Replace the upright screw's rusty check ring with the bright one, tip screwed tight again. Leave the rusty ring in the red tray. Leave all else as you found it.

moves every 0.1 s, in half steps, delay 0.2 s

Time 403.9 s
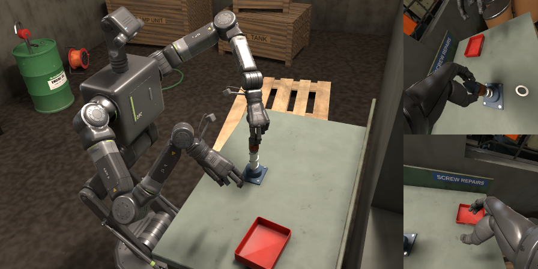C536 R509709470530591528569500427065t515507624i523587626m506587625r490540566l479539560e426721453 L536721535500600500481500598029t516475624i525432625m506431625r490457556l478458551e515635625

L500500500502458499500e488472474
L500500500500458500500e501502496
L502498499500458500500e513526508
L502498499500456500500e518536511
L502500499499446498500e523544505
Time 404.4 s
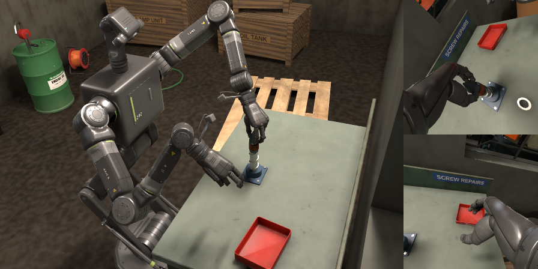C536 R509709470530591528569500427065t515507624i523587626m506587625r490540566l479539560e427721453 L535721535499600500446500584029t516475624i525432625m506431625r490457556l478458551e513629621

L502500499499422498500e531562486
L504498501500400500500e528548456
L504498501500392500500
L504498501502390499500t500480494m501507497
L503498501502392499500e497498398
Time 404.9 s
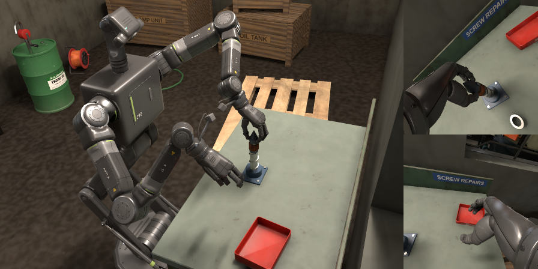C536 R509708470530591528569500427065t515507624i523587626m506587625r490540566l479539560e427721453 L535720535499600499406499533029t517476624i525432625m506432625r490457556l478458551e519639613

L503498501502390499500
L503498503502390499500
L504498505502392499500e494522427
L502498506502392499500
L500498506501398502500t504478494m501507498e490518442
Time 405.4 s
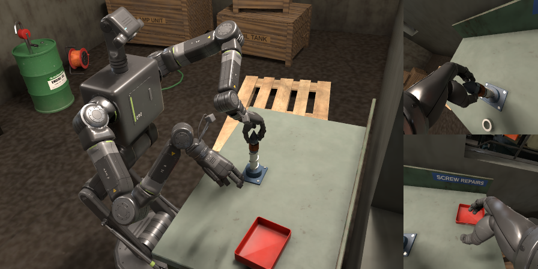C536 R509709469530591528569500427065t515507624i523587626m506587625r490540566l479539560e427721453 L536720534500600499420500440029t514477624i525433625m506432624r490457556l478458551e518642590

L500498506501414502500
L499498504500438500500
L499498504501470502500
L499498504501490502500t506478494i497508498
hold
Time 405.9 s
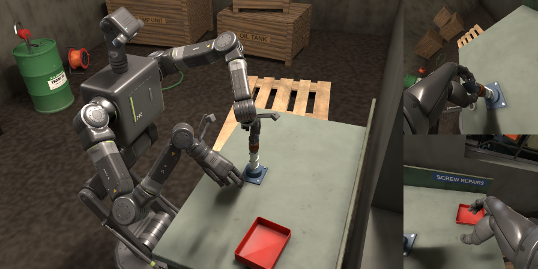C536 R509709469530591528569500427065t515507624i523587626m506587625r490540566l479539560e427721453 L536720534501600500480500402029t513476624i525433625m506431625r490457556l478458551e517646581

hold
Lt503488498i498505499m500504499
L500498506501502502500t500499500i500501500m500501500
L500498506501504502500t499501500i500499500m500499500
L499498504501504502500t500501500i500498500m501498500
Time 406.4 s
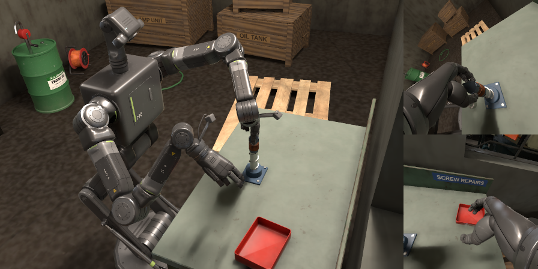C536 R509709469530591528569500427065t515507624i523587626m506587625r490540566l479539560e427721453 L536720534501600500482500402030t514477624i524433625m505431625r490457556l478458551e517646581

L499498503500508500500t500501500i500497500m501497500
L499498503500514500500t500501500i500497500m501497500
L497500503501534502500t501505500i500492500m500493500r500501502l500501501
L497500503501558502500t501505500m500493500r500502506l501502505
L497498503498582501500t502504500i499495500m500496500r500501505l500502504e501470535
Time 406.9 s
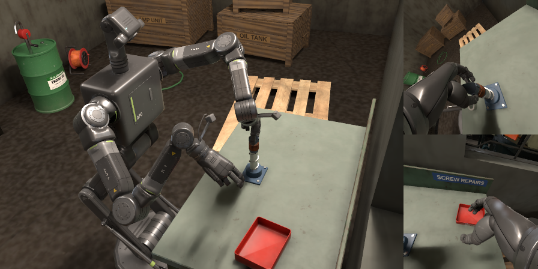C536 R509709470530591528569500427065t515507624i523587626m506587625r490540566l479539560e426721453 L536720535501600500473500404038t513481625i525430625m506427625r490457556l478458551e517645582

L499496503498596501500t501501500i499498500r500501503l501502504
L499496503500602500500t501499500r500500502l501502503
L499498503500604500500t500499500r500500502l501501503e506480572
L499500503500604500500r500500502
L499498503500606500500r500500502e505496589
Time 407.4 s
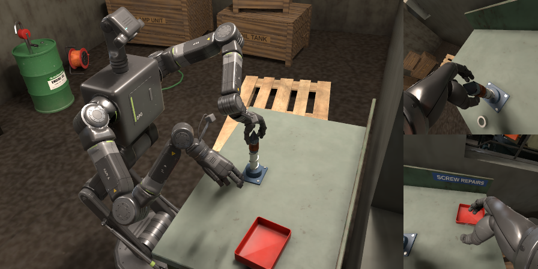C536 R509709470530591528569500427065t515507624i523587626m506587625r490540566l479539560e426721453 L536720535500600500412500453047t515485624i524423625m506422625r490459562l479462557e518638596

L499498503500604500500r500500502l500500501
L499496503498602501500
L499498503498602501500r500501501l500499501e502538600
L499498503500600500500r500501501
L501500502500588500500
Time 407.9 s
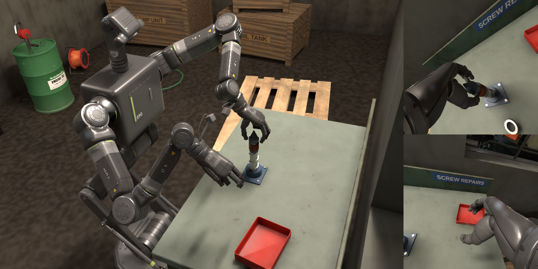C536 R509709470530591528569500427065t515507624i523587626m506587625r490540566l479539560e426721453 L536720535500600500411500545047t515484625i524423625m506422625r490459565l479462559e519641621

L501498502498572501500
L500498500498562501500
L499496498498562501500
L499496498500562500500e510558520
L500498500500562500500e516584516
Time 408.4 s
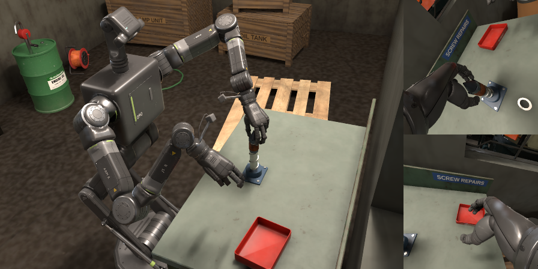C536 R509709470530591528569500427065t515507624i523587626m506587625r490540566l479539560e426721453 L536720535500600500462500593047t515484625i524423625m506422625r490460566l479461559e518646631

Re500502500 L499500504500566500500e514590506
L499498503499580498500e516592484
L498498501499590498500
L497500499500598500500
L497498499500604500500
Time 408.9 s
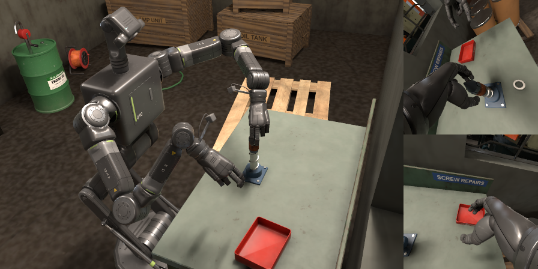C536 R509708470530591528569500427065t515507624i523587626m506587625r490540566l479539560e426721453 L536720535500600501525500597047t515484625i524423625m506422625r490460566l479461559e522667630

L497498499500608500500
L497498499500608500500e508504393
L497496499500608500500e500490393
L498496501501606497500
L498496501501606497500e487484404
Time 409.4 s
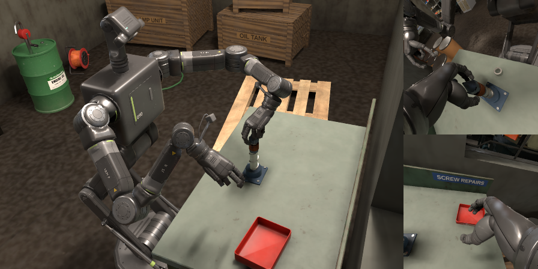C536 R509709470530591528569500427065t515507624i523587626m506587625r490540566l479539560e426721453 L536721535499600500593501536047t515484625i524423625m506422625r490460566l479461559e525671605

L498498501501606497500e483464407
L501496502501606497500e479452425
L501496504501604496500e481454441
L501496502501592497500e482460457
L499498503502574499500
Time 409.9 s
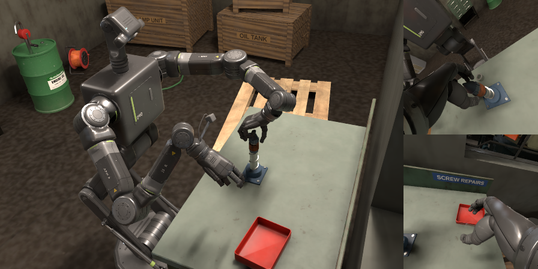C536 R509709470530591528569500427065t515507624i523587626m506587625r490540566l479539560e427721453 L536720535499600500583500444047t515484625i524423625m506422625r490460566l479461559e521663584

L501498504500544500500
hold
hold
L499498503
Lt500497500i500501500m500502500
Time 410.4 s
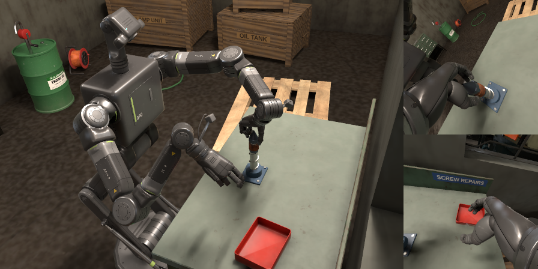C536 R509709470530591528569500427065t515507624i523587626m506587625r490540566l479539560e427721453 L536720535500600500550500414047t515484625i524423625m506422625r490460566l479461559e520660581

Lt500495500i500504500m500505500
Lt500495500
Lt500495500i500504500m500505500
Lt500496500i500504500m500505500
Lt500496500i500504500m500505500
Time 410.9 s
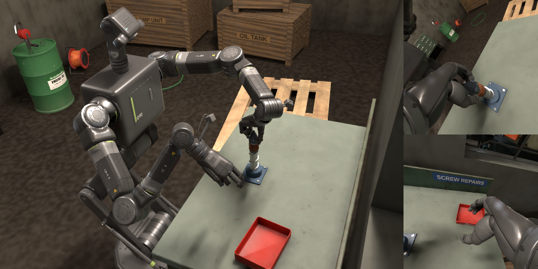C536 R509709470530591528569500427065t515507624i523587626m506587625r490540566l479539560e427721453 L536720535500600500551500414037t515479625i524427625m506427625r490460566l479461559e520660581

Lt500495500i500504500m500505500
Lt500498500i500499500m501500500
Lt500493499i499502500m500503499r500500499
Lt501485496i499506499m500507497r500500497l500500498
L498498501500498500500t502479493i499510497m499511496l501500497
L496498501499476498500t502482495i499509498m499509497r500500497e500496500
L496496501499448498500t501486496r500500497l501499498
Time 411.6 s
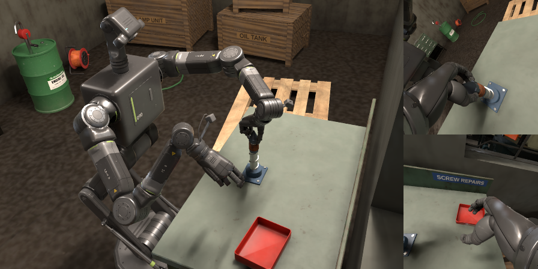C536 R509709470530591528569500427065t515507624i523587626m506587625r490540566l479539560e427721453 L536720535500600500551500414029t515474624i523430625m506431625r490460564l479461558e520660581

L498496501500422500500i499508499r500500497l500500498
L498496501500404500500r500500497l500500498e512514538
L498496501498396501500r500500497l500500498
L498496501498392501500e518502576
L498496501500392500500t500484496i500509498m500509497r500499498l500499498
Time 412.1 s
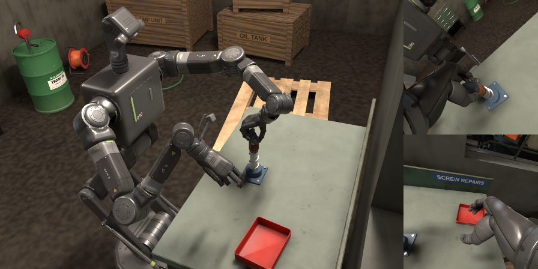C536 R509709470530591528569500427065t515507624i523587626m506587625r490540566l479539560e427721453 L536720535500600501591500459029t516474624i523430625m506431625r490460560l479460554e522662589

L498496501499392498500t500481495i499511497m500510497l500499498e510492600
L500496500499394498500t501479494m500511496
L500496500497392499500r499499499l500499499e497480604
L500496500497392499500m499512496
L500496500499392498500r499499499l500499499e481464588
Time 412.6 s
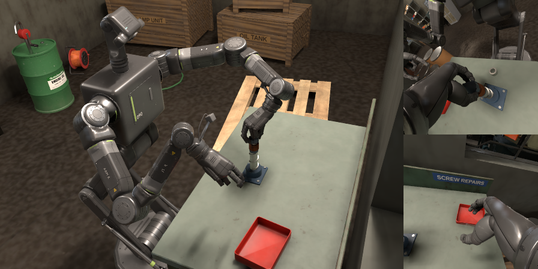C536 R509708470530591528569500427065t515507624i523587626m506587625r490540566l479539560e426721453 L535720535500600501585500553028t516474624i523430625m507431625r491459557l478459552e524660614

L502496499500400500500
L503496501499404498500e476438543
L503496501499420498500t500479494r500498499
L501496502499438498500e478426496
L503496501499452498500
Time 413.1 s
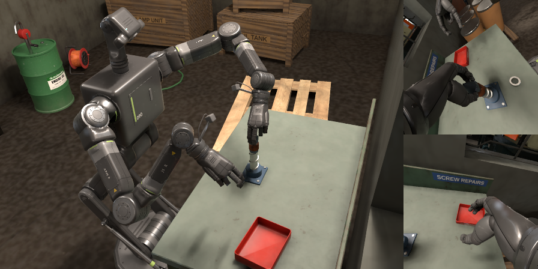C536 R509708470530591528569500427065t515507624i523587626m506587625r490540566l479539560e427721453 L535720535499600501510500599028t516474624i523430625m507431625r490458556l478458551e519647629

L503498501501458497500e473418462
L503498501501458497500e469414447
L503496503501458497500e473434454
L501498504501458497500e483464472
L501498504502460499500e497492490
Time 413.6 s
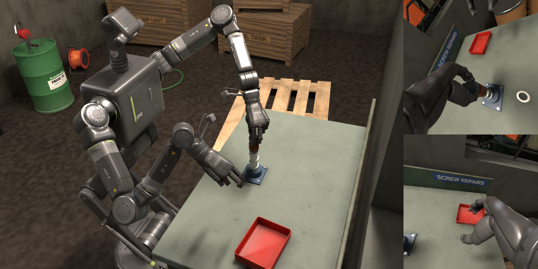C536 R509709470530591528569500427065t515507624i523587626m506587625r490540566l479539560e427721453 L535720535499600499467500595028t516474624i523431625m507432625r490457555l478458551e512628620

L501498504502458499500t500482495i500508498m499509497e508514506
L503498503502458499500t500484496m499508498e516528512
L501498504501452497500t501481495i500509498m499510497e519538509
L501498504501428497500t501479494i499510498m499511496e529556497
L503498503500402500500e533562471
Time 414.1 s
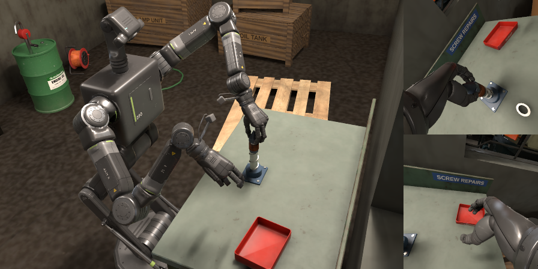C536 R509709470530591528569500427065t515507624i523587626m506587625r490540566l479539560e426721453 L535720534499600500435499576029t515475624i524431625m507432625r490457555l478458551e515632621

L503496503500392500500
L501496504502392499500
L499498504502392499500e500500399
L499498504502394499500
L499498504502392499500e493510412
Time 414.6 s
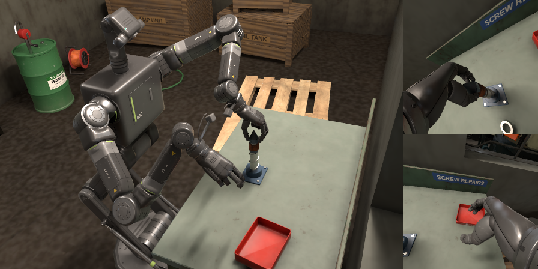C536 R509709469530591528569500427065t515507624i523587626m506587625r490540566l479539560e427721453 L536720534500600499400500498028t516475625i524431625m507432625r490457555l478458551e519640604

L499496504502396499500
L497496505500412500500
L497498505500434500500e494512462
L497496505500466500500
hold
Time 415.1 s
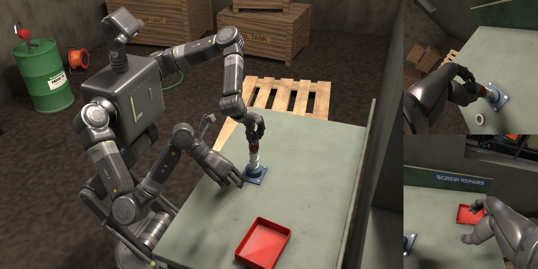C536 R509709469530591528569500427065t515507624i523587626m506587625r490540566l479539560e427721453 L536720535500600500438500421028t515475624i524431625m507432625r490457555l478458551e518644587

hold
Lt501485496i499506498m499506498
Lt500497500i500501500m500502500
L497498503500504500500t500501500i500499500m500499500
L499498503500506500500t500501500i500499500m500499500
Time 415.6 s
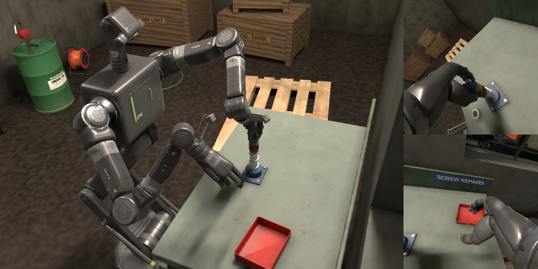C536 R509709470530591528569500427065t515507624i523587626m506587625r490540566l479539560e426721453 L536720535500600500446500416029t516475625i524431625m506432625r490457555l478458551e517643586

L499498503500510500500t499501500i500498500m500498500
L499498503500516500500t499502500i500498500m500498500
L499498503500536500500t499507500i500494500m500493500r500501502l500501501
L499498503500558500500t499508499i500494500m500493500r500504504l501503503
L499498503500582500500t500505500r500501505l500501504
